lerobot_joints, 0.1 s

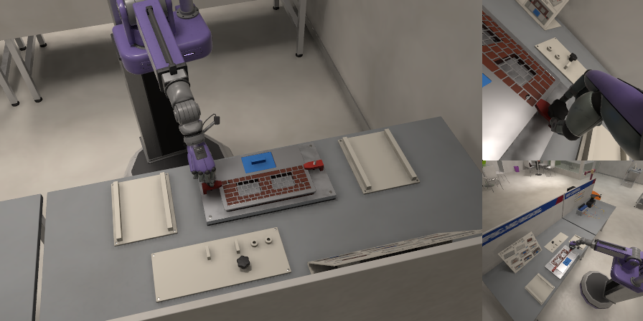R joints 0 80 19 0 -43 0, 651 15 91, -1 1 -100, 100 -1 -1, 14, tips 15 23 122, 15 70 123, 7 33 77, -8 30 70, -17 31 62. Torso joints 701. Base. Camera 1583 -179 1283, -62 20 -76, 36 93 -4
{"j1.pos": 0.2, "j2.pos": 79.9, "j3.pos": 18.7, "j4.pos": 0.4, "j5.pos": -43.3, "j6.pos": 0.4, "grip.pos": 15, "thumb_x.pos": 14.8, "thumb_y.pos": 22.8, "thumb_z.pos": 121.8, "index_x.pos": 14.7, "index_y.pos": 69.7, "index_z.pos": 122.9, "middle_x.pos": 7.1, "middle_y.pos": 33.4, "middle_z.pos": 77.0, "ring_x.pos": -7.9, "ring_y.pos": 29.8, "ring_z.pos": 69.7, "little_x.pos": -17.3, "little_y.pos": 30.8, "little_z.pos": 61.9, "t1.pos": 700.6, "forward.pos": 0.0, "left.pos": 0.0, "turn_left.pos": 0.0}

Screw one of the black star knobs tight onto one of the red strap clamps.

{"j1.pos": -5.6, "j2.pos": 80.1, "j3.pos": 24.7, "j4.pos": -23.9, "j5.pos": -50.3, "j6.pos": 42.3, "grip.pos": 0, "thumb_x.pos": 16.8, "thumb_y.pos": 31.8, "thumb_z.pos": 119.8, "index_x.pos": 15.7, "index_y.pos": 61.7, "index_z.pos": 121.9, "middle_x.pos": 6.2, "middle_y.pos": 34.1, "middle_z.pos": 80.5, "ring_x.pos": -8.1, "ring_y.pos": 30.4, "ring_z.pos": 71.9, "little_x.pos": -17.0, "little_y.pos": 31.8, "little_z.pos": 65.1, "t1.pos": 700.5, "forward.pos": 0.2, "left.pos": -0.1, "turn_left.pos": 0.0}
